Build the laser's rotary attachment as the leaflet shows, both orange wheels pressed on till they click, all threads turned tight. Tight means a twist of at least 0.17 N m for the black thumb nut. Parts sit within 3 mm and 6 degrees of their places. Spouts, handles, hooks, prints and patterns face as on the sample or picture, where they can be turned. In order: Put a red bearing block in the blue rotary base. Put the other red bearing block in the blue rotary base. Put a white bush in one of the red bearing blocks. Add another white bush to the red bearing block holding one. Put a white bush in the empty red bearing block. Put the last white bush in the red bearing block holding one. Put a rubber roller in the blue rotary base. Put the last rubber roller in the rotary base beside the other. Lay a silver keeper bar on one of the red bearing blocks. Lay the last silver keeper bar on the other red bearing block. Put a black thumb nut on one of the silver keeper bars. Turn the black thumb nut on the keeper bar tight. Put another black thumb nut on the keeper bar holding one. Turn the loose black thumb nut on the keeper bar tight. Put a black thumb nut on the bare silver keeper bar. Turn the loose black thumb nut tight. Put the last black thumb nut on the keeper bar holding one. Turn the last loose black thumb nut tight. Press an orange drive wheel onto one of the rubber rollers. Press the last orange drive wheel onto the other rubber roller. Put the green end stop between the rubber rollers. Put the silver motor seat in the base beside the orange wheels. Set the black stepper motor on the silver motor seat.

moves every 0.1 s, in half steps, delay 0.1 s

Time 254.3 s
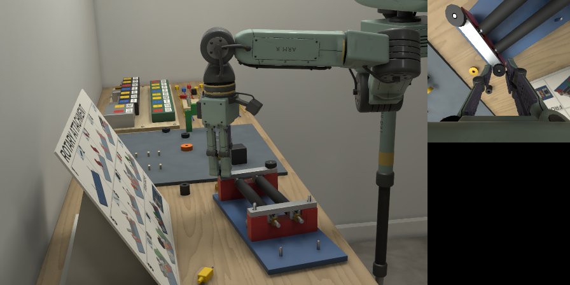C517 R504602536500600500470500405023e594550544

hold
R500500500500504500500
R500500500500502500495
hold
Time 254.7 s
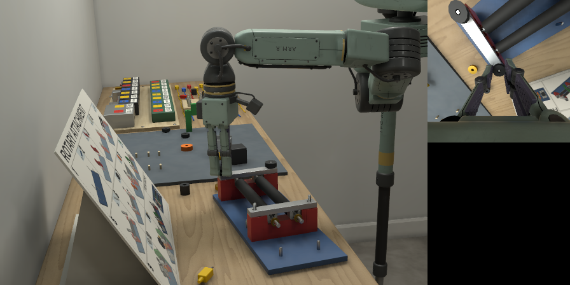C517 R504602536500600500469500405023e594551545

hold
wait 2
R500500500500546500500
R500500500500592500500
R500500500500612500500
